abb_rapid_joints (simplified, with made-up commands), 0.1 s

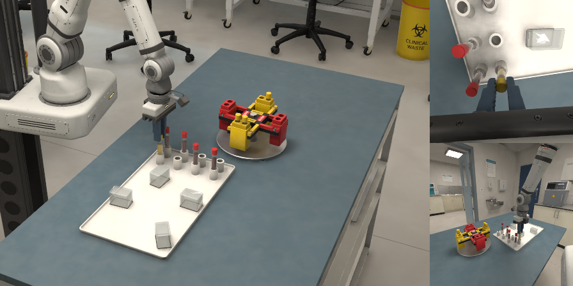R joints 18 22 133 -1 25 -2, 415 -118 103, 0 -1 -100, -26 -97 1, 16. Torso joints 570. Base. Camera 920 -1674 1093, -18 83 -53, 97 23 3
MoveAbsJ [18.2,22.0,133.2,-0.9,24.9,-2.3], v10, fine, tool0;
g_MoveTo 15.9;
Set_torso [570.0];
Set_base [0.0,0.0,0.0];

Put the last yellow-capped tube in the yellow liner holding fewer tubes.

MoveAbsJ [18.2,20.1,133.0,-0.8,27.0,-2.4], v80, fine, tool0;
g_MoveTo 12.8;
Set_base [-0.1,0.0,0.0];
